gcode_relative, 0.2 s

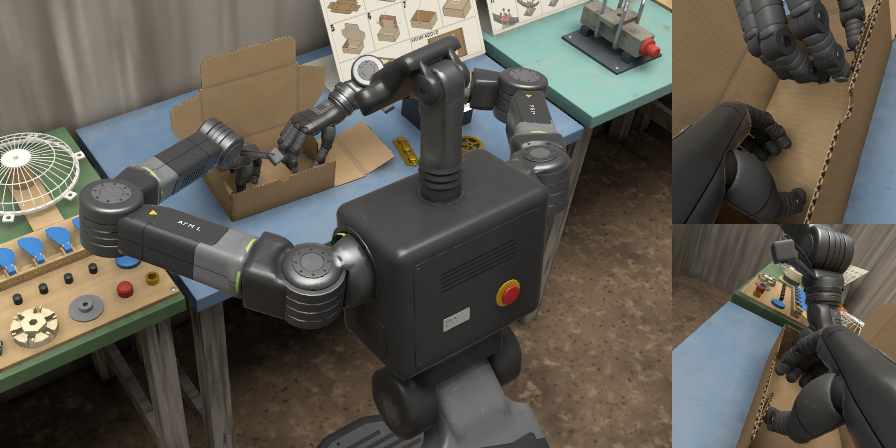R 482 -28 72, -18 41 -89, 7 91 40, 35, tips 14 22 124, 21 72 126, 4 72 125, -12 73 121, -28 75 109. L 539 71 17, 0 0 -100, -69 72 0, 45, tips 14 -17 124, 21 -76 125, 4 -76 125, -12 -77 122, -27 -79 109. Base. Camera -655 684 1211, 59 -41 -69, -55 -84 3

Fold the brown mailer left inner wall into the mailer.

T1 G91 G1 X14.3 Y-9.6 Z0.0 A0.0 B-1.5 C-0.7 S34.0
T2 G91 G1 X-0.2 Y0.3 Z0.4 A0.0 B0.0 C0.0 S44.1
